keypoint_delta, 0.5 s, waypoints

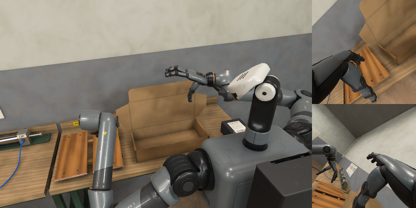R 71 428 869, -79 61 6, -61 -79 3, 96, tips 17 -37 106, 32 130 107, 6 131 108, -21 131 104. L -261 622 757, 1 100 1, 20 1 -98, 96, tips 17 13 122, 29 -106 123, 6 -107 125, -18 -107 121. Base. Camera 1688, -3 50 87, 100 5 0

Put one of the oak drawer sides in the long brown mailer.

R500500500t500500500i500500500m500500500r500500500 L536588473502522589596435571 B500500500
